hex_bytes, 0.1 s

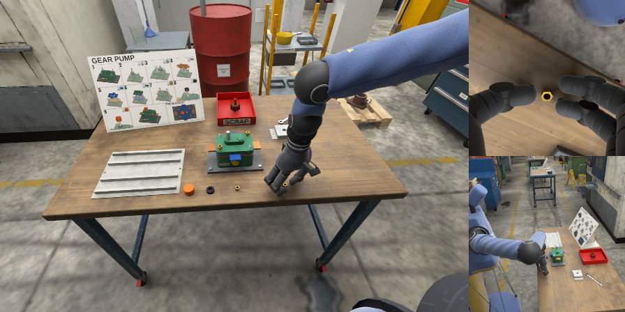R 170 574 436, 0 100 0, -87 0 -49, 23, tips 0 -24 158, 15 22 160, -15 21 160. Base. Head -12 45. Camera 586, 0 71 71, 100 0 0

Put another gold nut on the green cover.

8087FE81B800800800D9B800800800800800800800800800800800800800800
